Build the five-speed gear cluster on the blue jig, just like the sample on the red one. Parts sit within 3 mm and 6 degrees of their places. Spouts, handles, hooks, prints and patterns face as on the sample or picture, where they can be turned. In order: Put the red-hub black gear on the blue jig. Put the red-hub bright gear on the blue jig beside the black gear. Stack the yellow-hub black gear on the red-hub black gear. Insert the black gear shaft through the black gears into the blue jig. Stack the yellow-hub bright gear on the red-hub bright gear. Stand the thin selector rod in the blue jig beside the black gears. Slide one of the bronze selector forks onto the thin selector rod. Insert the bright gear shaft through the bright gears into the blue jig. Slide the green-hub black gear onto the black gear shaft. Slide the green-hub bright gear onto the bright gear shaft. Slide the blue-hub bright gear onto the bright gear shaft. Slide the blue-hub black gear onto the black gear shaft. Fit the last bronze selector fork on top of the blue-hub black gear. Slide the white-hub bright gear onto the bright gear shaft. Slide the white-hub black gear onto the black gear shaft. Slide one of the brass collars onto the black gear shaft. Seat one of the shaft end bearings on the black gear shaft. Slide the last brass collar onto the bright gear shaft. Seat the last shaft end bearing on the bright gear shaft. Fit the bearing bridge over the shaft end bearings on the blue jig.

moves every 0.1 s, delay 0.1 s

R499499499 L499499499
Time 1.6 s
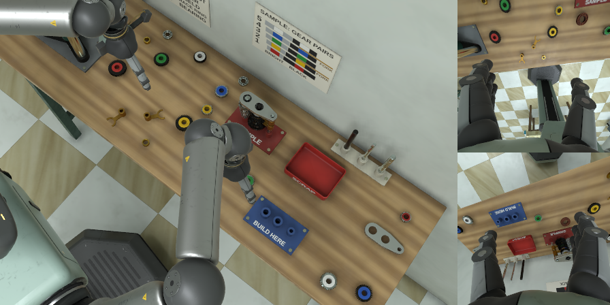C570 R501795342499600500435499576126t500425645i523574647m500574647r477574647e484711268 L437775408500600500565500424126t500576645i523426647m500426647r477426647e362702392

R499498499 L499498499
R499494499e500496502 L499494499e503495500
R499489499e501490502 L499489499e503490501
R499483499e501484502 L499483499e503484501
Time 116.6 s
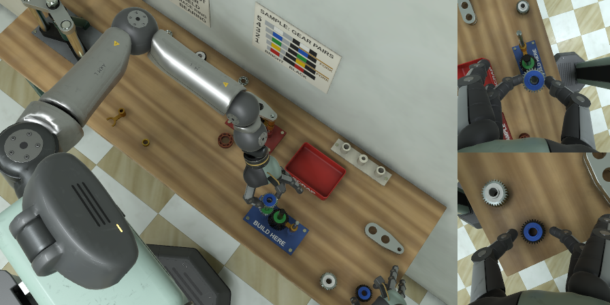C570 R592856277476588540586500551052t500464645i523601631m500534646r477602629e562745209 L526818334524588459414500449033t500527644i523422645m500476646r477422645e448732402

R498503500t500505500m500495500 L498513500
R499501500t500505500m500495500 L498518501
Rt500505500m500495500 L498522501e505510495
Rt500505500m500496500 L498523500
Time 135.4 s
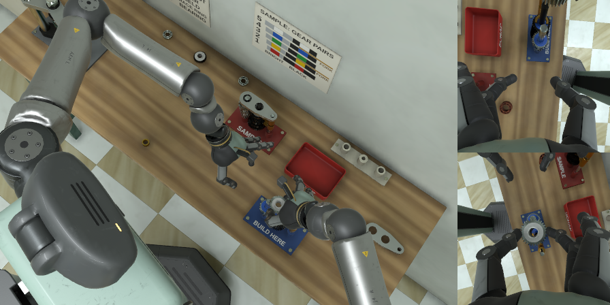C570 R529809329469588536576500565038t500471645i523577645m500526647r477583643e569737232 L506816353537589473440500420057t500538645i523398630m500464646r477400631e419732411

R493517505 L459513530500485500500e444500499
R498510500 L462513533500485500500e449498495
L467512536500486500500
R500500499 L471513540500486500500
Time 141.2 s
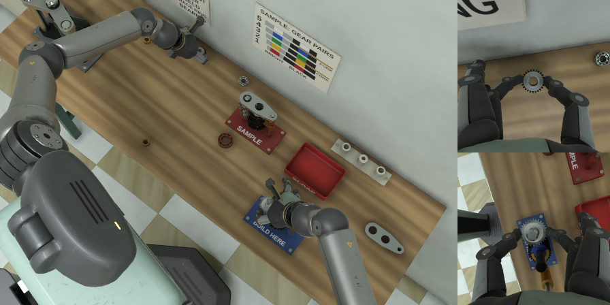C570 R526831332469588536577501564038t500471645i523577645m500527647r477582644e566748236 L476847460537588529562500421032t500525645i523417643m500476646r477416642e388761399

Rt500499500 L511483460500516499500r500504502
Rt500499500m500501500 L511483453500516500500
Rt500497500m500502500 L510484450500515500500i500503501r500502501
R504497493t500493500i500508496m500507500r500507496 L508485450500515500500
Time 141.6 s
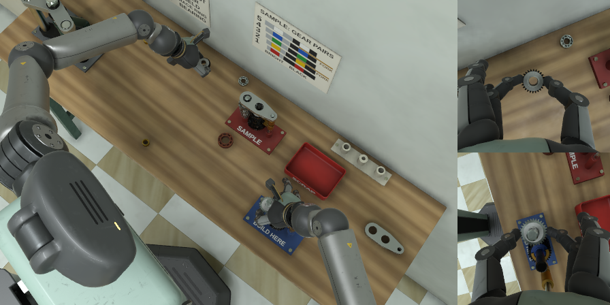C570 R526831332469588536577501564042t500469645i523577645m500529647r477582644e566749236 L481840445544588520541500409032t500525645i523420644m500476646r477421644e383759399

R510494487t500491500i500514492m500508500r500512492 L507485448499516500500
R519493479t500494500i500514492r500516489 L506485447499516500500
R526495474t500497500i500513492 L506486448500516500500e496494501
R532501474i500510493r500510493 L507486448500516500500
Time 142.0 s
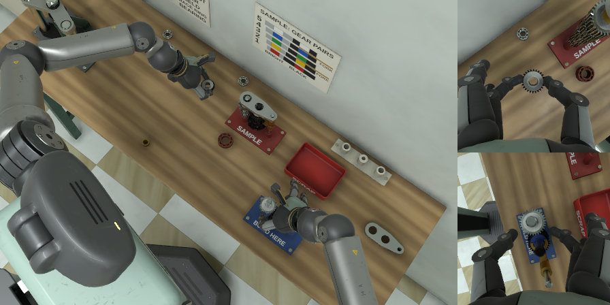C570 R531829326469588536577501564057t500462645i523590638m500536647r477594636e567745227 L484834420547588508516500401032t500525645i523422645m500476646r477422645e378757398

R537508478i500508494r500506495 L508485449500516500500
R539515483i500507495 L511486451499516500500
R541518486i500505496r500502498 L513486452499516500500
R542515485e501496498 L516486452500516500500
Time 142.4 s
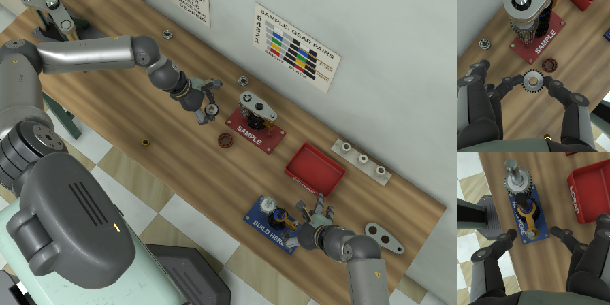C570 R548833317469588536577500564058t500462645i523601630m500537647r477602630e566744221 L488828398547588497493500400032t500525645i523422645m500476646r477422645e381758399

R545510481 L520485452500516500500
R542505479 L523486454499515500500e535512503
R537502479 L526486456500515500500e540508504
R527500484 L528486458500516500500e545508503
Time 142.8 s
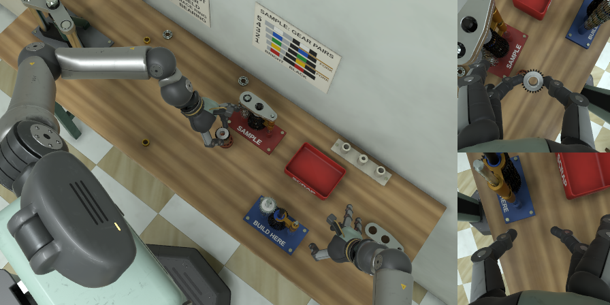C570 R565838311469588536577500564058t500462645i523602629m500537647r477602629e566742220 L496823380546588487472500404032t500525645i523422645m500476646r477422645e390762399

R519500489 L530485459500516500500e550503503
R509500495 L531486461499515500500e552493505
L532486461499515500500e554486505
L532486461500516500500e555484502
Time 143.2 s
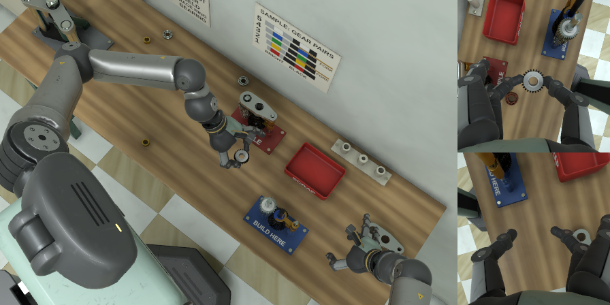C570 R574838306469588536577500564058t500462645i523602629m500537647r477602629e566741219 L511816360541588475448500415032t500525645i523422645m500476646r477422645e417761402

L532486461500516500500e555482498
R499498499 L531487460500515500500e553485492
L529489458500515499500e551486488
L525494458500511499500e545487486
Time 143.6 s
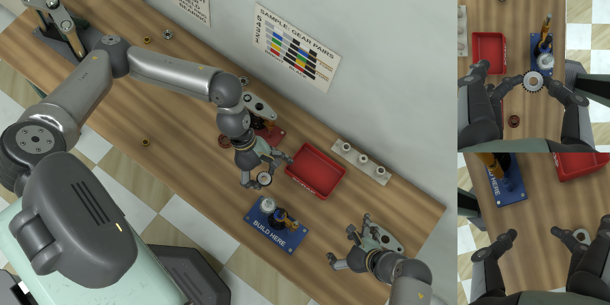C570 R574838306470588536577500564058t500462645i523602629m500537647r477602629e566741219 L524812344534588468431500427032t500525645i523422645m500476646r477422645e434755400

L521498462500505500500e538493484
L514504472500502500500
L506509484
L501507494
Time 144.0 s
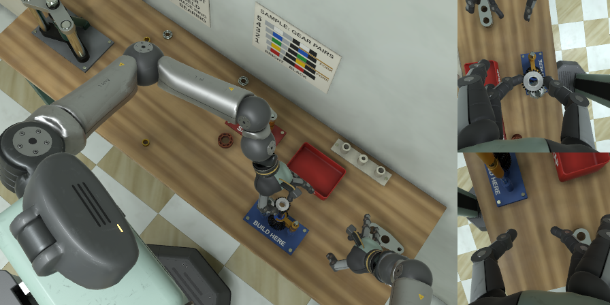C570 R574838305470588536577500564058t500462645i523602629m500537647r477602629e566741219 L534812328530588464424500435032t500525645i523422645m500476646r477422645e450752394

hold
hold
hold
hold
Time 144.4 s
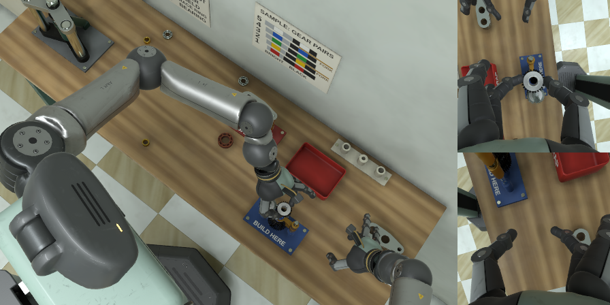C570 R574838305470588536577500564058t500462645i523602629m500537647r477602629e566741219 L534814327531588464424500435032t500525645i523422645m500476646r477422645e451754393

hold
R498499500 L497499500
R497499501 L496499501
hold
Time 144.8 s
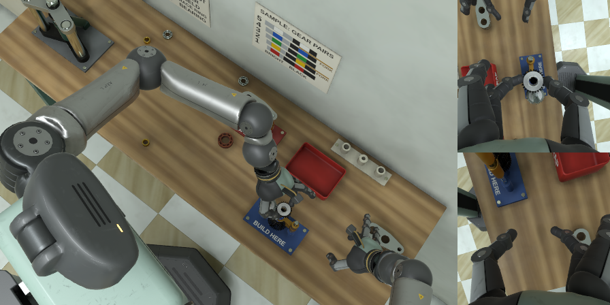C570 R574838305470588536577500564058t500462645i523602629m500537647r477602629e566741219 L534814327531588464424500435032t500525645i523422645m500476646r477422645e451754393

hold
hold
L499504500
L499508500
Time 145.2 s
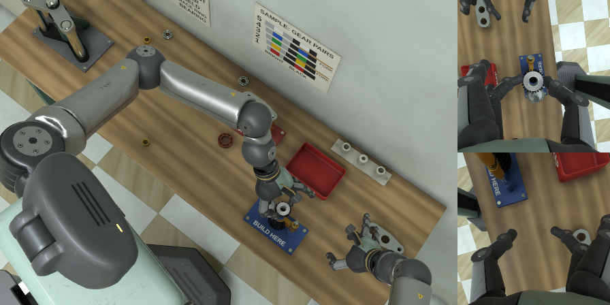C570 R574838306470588536577500564058t500462645i523602629m500537647r477602629e566741219 L534814327531588464424500435032t500525645i523422645m500476646r477422645e451754393

L498509500
L499509500
L499512500
L499515500
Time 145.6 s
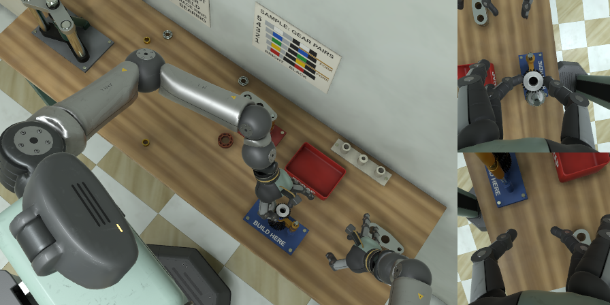C570 R574838306470588536577500564058t500462645i523602629m500537647r477602629e566741219 L534819327531588464424500435032t500525645i523422645m500476646r477422645e450757392

R499499500 L499518500
L498520500
L498516500
L498510500
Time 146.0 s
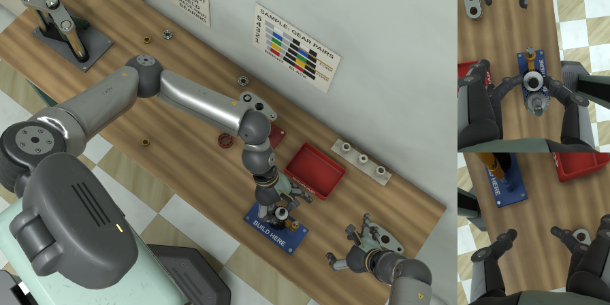C570 R574838306470588536577500564058t500462645i523602629m500537647r477602629e566741219 L534827327531588464424500435032t500525645i523422645m500476646r477422645e449760391

L499504500
hold
hold
Lm500521492
Lt500494500i500496498m500515497r500497498
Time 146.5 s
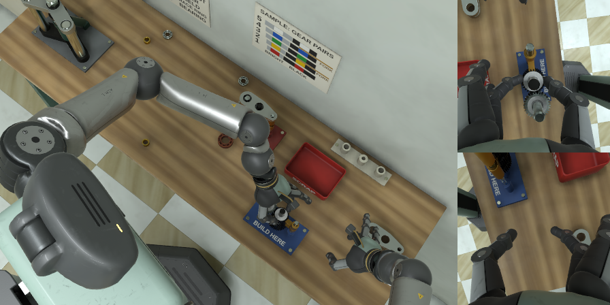C570 R574838306470588536577500564058t500462645i523602629m500537647r477602629e566741219 L534829327531588464424500435032t500525645i523422645m500476646r477422645e448761390

Lt500514506i500489494m500492505r500488494
Lt500537504i500482490m500465504r500483490
Lt500543500i500484490m500457501r500486491
Lt500537496i500487491m500464496r500488491
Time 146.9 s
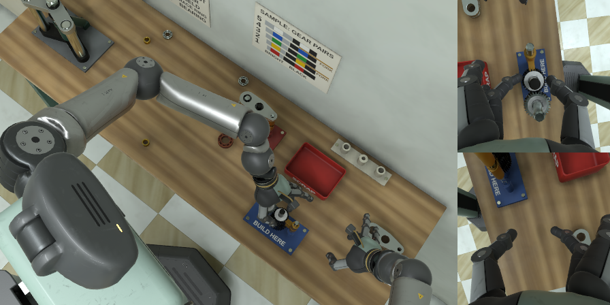C570 R574838306470588536577500564058t500462645i523602629m500537647r477602629e566741219 L534829327531588464424501435053t500537650i523413640m500466651r477411640e448761390

Lt500523495i500491493m500478495r500490492
Li500494495
Lt500504499
L497499501t500502499m500501500
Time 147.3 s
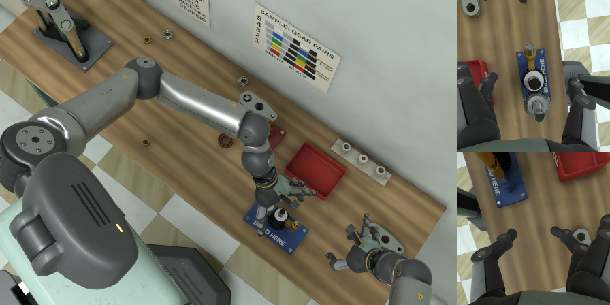C570 R574838306470588536577500564058t500462645i523602629m500537647r477602629e566741219 L534829327531588464424500435126t500572646i523399630m500428647r477399630e448761390

L492497507t500497499m500506500
L486494514t500494499m500509500
L477493521501501500500t500491499m500510499e481491516
L470494526501503501500t500490499m500510499
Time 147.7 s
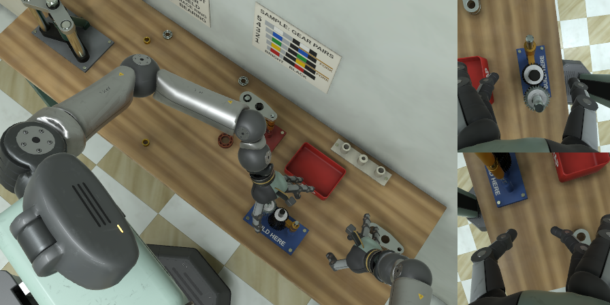C570 R574838306470588536577500564058t500462645i523602629m500537647r477602629e566741219 L531828330531588465424501435119t500570646i523398629m500433647r477397629e445761392

L464496530502504502500t500491500m500510500
L461499529503504503500t500493500m500511500
L458501528503504503500t500494500m500511500
L457503527503504503500t500493499m500512498
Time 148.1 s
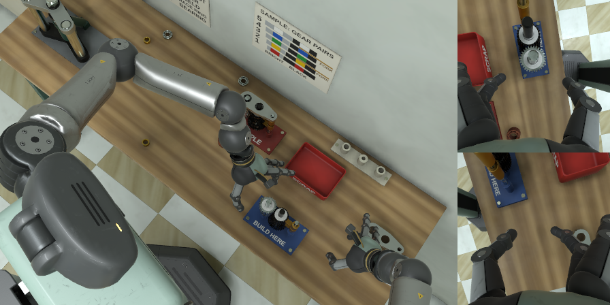C570 R574838306470588536577500564058t500462645i523602629m500537647r477602629e566741219 L515827343526590466420501439093t500559645i523398629m500448647r477397629e429756402

L456505526503504502500t500493499m500511493
L456506525503504502500t500492499m500511489e465489510
L456507525503504503500t500492500m500505494
L458506524503504503500t500491496m500504493
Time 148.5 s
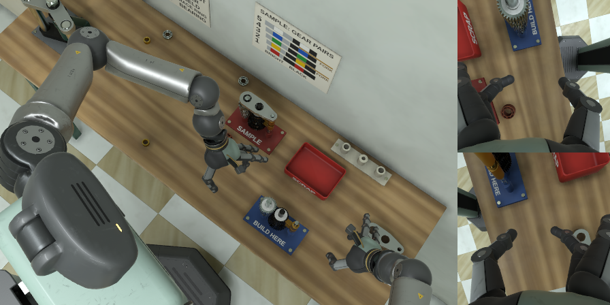C570 R574838306470588536577500564058t500462645i523602629m500537647r477602629e566741219 L496829355521593469417501444070t500551645i523398629m500463638r477397629e412752406

L457507523503504502500t500490493
L457507523504504502500t500490490
L456508524504504502500t500494493m500501499
L457507523503504502500t500496494
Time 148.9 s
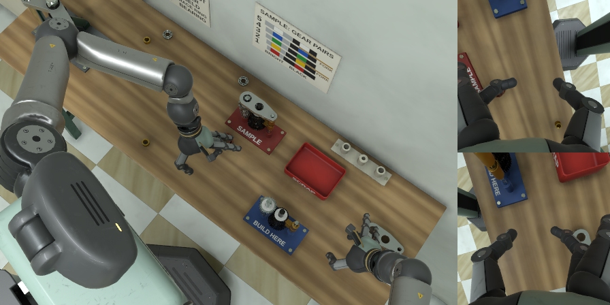C570 R574838306470588536577500564058t500462645i523602629m500537647r477602629e566741219 L477832365517595473414501449056t500539638i523398629m500466633r477397629e395747407

L457508523503504502500t500498496
L458508523504504502500t500499501m500503499
L458510523504504502500t500499503i500503503m500507498r500504503
L458513523503504502500t500500499i500499500m500499500r500499500
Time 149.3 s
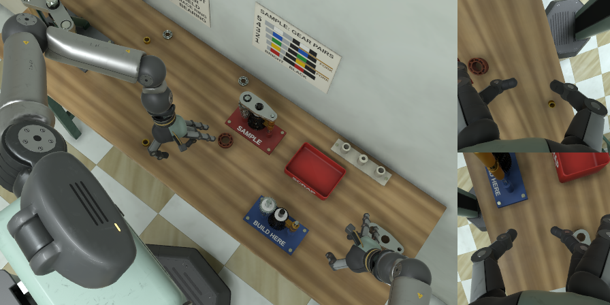C570 R574838306470588536577500564058t500462645i523602629m500537647r477602629e566741219 L459836376513597478411501455051t500536633i523398629m500467633r477398629e380741405

L459517522503503502500r500499499
L462521521504503502500m500496501
L469526517504504502500
L477528511504504502500
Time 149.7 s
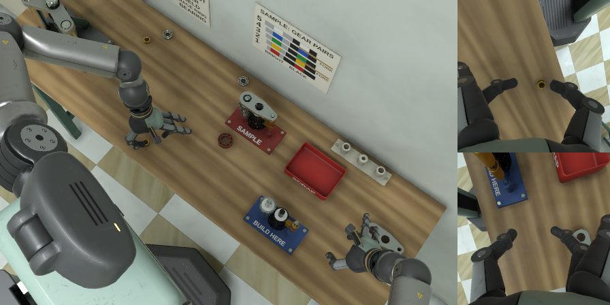C570 R574838306470588536577500564058t500462645i523602629m500537647r477602629e566741219 L444843385509598481409501459051t500535632i523398630m500466633r477398629e372738403

L487525506504504501500e503506500
L494519502504504501500e507506502
L498509501
hold
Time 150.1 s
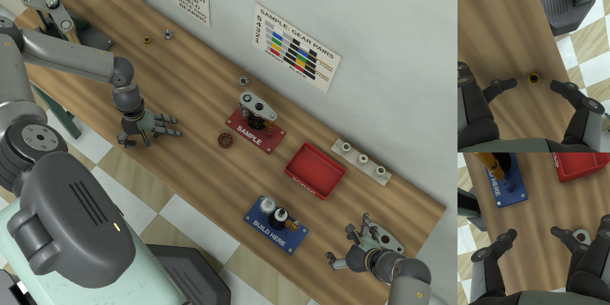C570 R574838306470588536577500564058t500462645i523602629m500537647r477602629e567741219 L437854388506599486406501465052t500535632i523399630m500466633r477398629e372740403

hold
hold
hold
L500500499
L501500499
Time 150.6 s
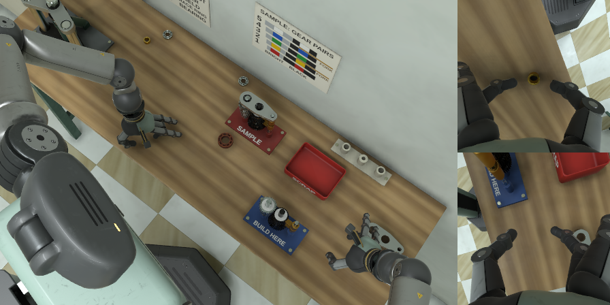C570 R574838306470588536577500564058t500462645i523602629m500537647r477602629e567741219 L437855388506599487406501465052t500535632i523399630m500466633r477398629e372740403

hold
L500499499
hold
hold
L499504499t500498497m500502497
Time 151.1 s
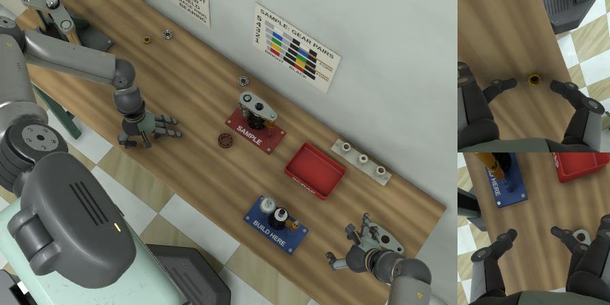C570 R574838306470588536577500564058t500462645i523602629m500537647r477602629e567741219 L437855388506599487406501465052t500535632i523399630m500466633r477398629e373740403

L499508499t500495497m500505497
L499509499m500505498
L499507499m500504500
L500506499m500505500
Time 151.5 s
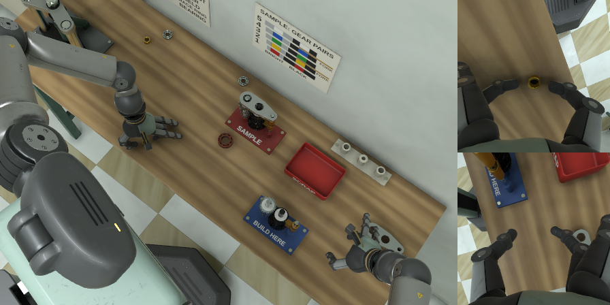C570 R574838306470588536577500564058t500462645i523602629m500537647r477602629e567741219 L437858388506599487406501465043t500532629i523399630m500471631r477398629e373742403

L500505499t500498500m500505500
L499504499t500495501m500505500
L499503500t500494500m500505500
Lm500505500
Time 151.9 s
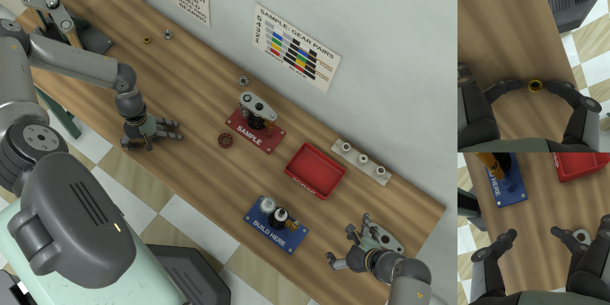C570 R574838306470588536577500564058t500462645i523602629m500537647r477602629e567741219 L438860388506599487406501465033t500527629i523399630m500476630r477397629e374743403

Lm500505500
Lt500498501m500504501
Lt500497501m500504501
L499502499t500497501m500504501
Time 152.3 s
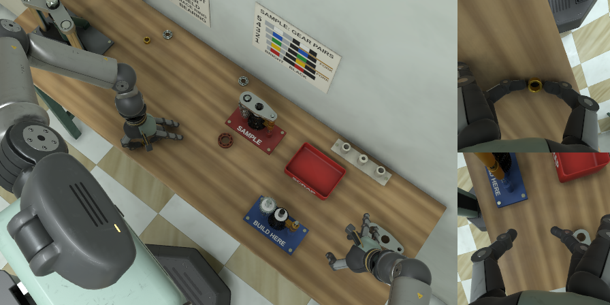C570 R574838306470588536577500564058t500462645i523602629m500537647r477602629e566741219 L438860388506599487406501465026t500525628i523399630m500481630r477397628e374743403

Lt500496501m500504501
Lm500504501
Lt500496501m500504501
Lt500500499i500499499m500502499r500501501
Lt500497498i500501501m500507496r500504504
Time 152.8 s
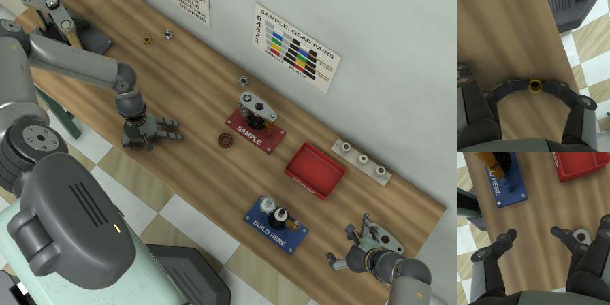C570 R574838306470588536577500564058t500462645i523602629m500537647r477602629e567741219 L438860388506599487406501465019t500521629i523399630m500485630r477397628e374743403

Lt500493497i500505504m500513493r500506505
L498501499t500492497i500507506m500513493
L499495499t500491497i500507506m500514493r500506505
L501487498i500506505r500506505
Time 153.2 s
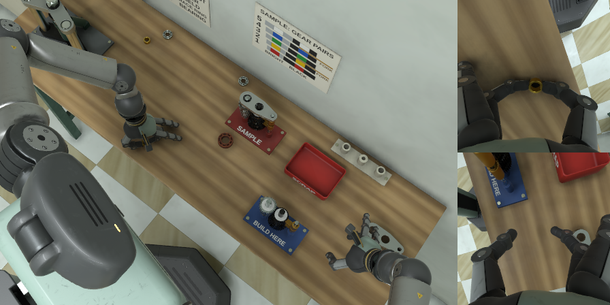C570 R574838306470588536577500564058t500462645i523602629m500537647r477602629e567741219 L438860388507599487406502465016t500521628i523404635m500487629r477398630e374743403

L509478493t500492497i500506504m500512494r500506505
L518472487t500495499i500504503m500508497r500506505
L529471481t500496499i500503502m500507497r500507505
L536474476i500503502r500507505
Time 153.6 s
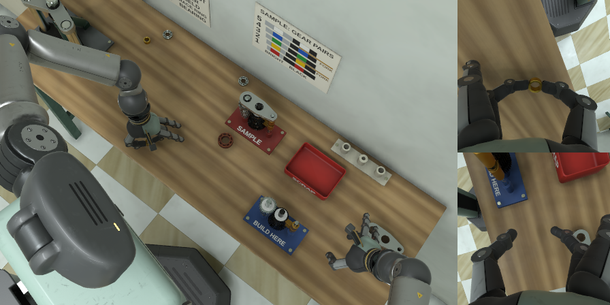C570 R573838306470588536577500564058t500462645i523602629m500537647r477602629e567741219 L443851385506599487406501465017t500520628i523410639m500486630r477405636e375741403

L540476474i500501501m500508496r500507504
L541479473i500501500m500507496r500507504
L541481473r500507504e548512506
L541482472i500499500r500507504e553505506
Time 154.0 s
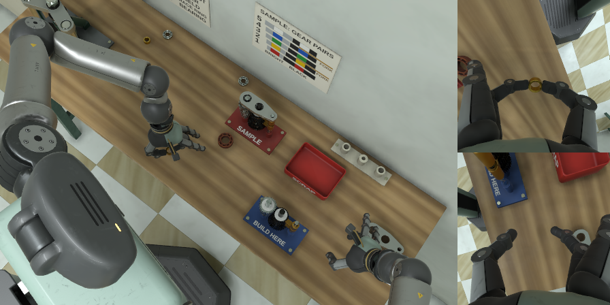C570 R574838306470588536577500564058t500462645i523602629m500537647r477602629e567741219 L461841373506599487406501465017t500521629i523413642m500486630r477414641e388746406

L541482473m500507497e557496506
L542483473e561487505
L541483473i500499499e562479502
L541482473i500502501e561478497
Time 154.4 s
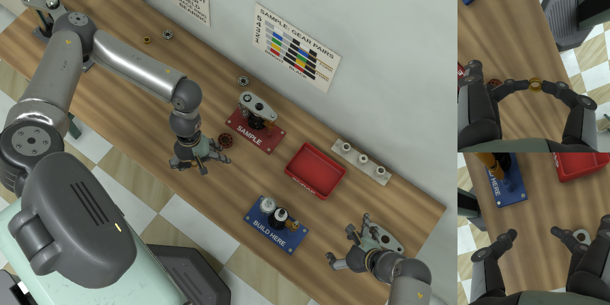C570 R574838306470588536577500564058t500462645i523602629m500537647r477602629e566741219 L479834362506599487406501465017t500521629i523412641m500486631r477420644e412745409

L540482473i500503502e559478492
L540483473i500504502e555484487
L541483473e550490483
L541483473e547488481
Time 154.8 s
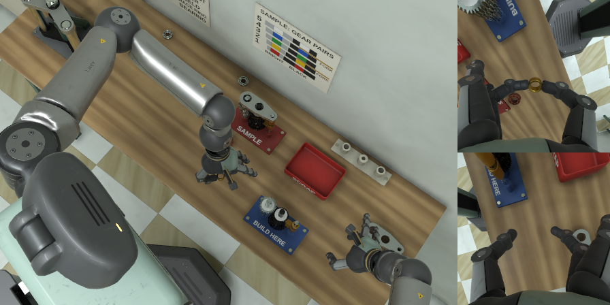C570 R574838306470588536577500564058t500462645i523602629m500537647r477602629e566741219 L497826350505599487406500465017t500521629i523416643m500486631r477420645e437736406

L541482473i500502501e546481479
L540483474i500503501e545483475
L541484473
L541486473
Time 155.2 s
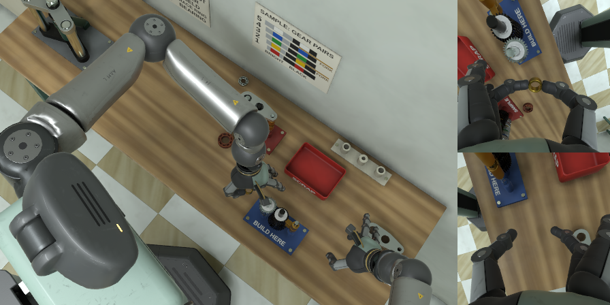C570 R574838306470588536577500564058t500462645i523602629m500537647r477602629e566741219 L518818337505599487406500465017t500521629i523420644m500486631r477420645e462729394

L538490475i500503501
L534496477
L524503484
L514508491
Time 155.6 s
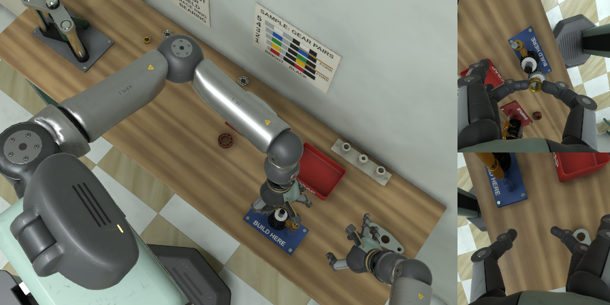C570 R574838306470588536577500564058t500462645i523602629m500537647r477602629e566741219 L532816327505599486406500465017t500521629i523422645m500486631r477420645e472728384

L505506497m500507496
hold
L498500500
hold
